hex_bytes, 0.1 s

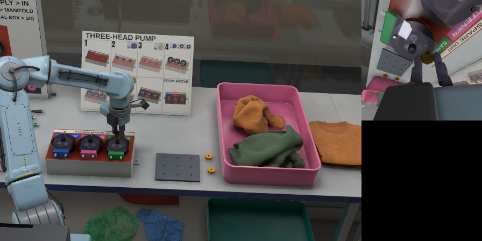R -141 1060 1288, 1 100 0, -74 0 68, 22. Camera 1177, 3 61 79, 100 -5 0

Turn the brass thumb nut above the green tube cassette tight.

7F98047FF8087F480A8CD
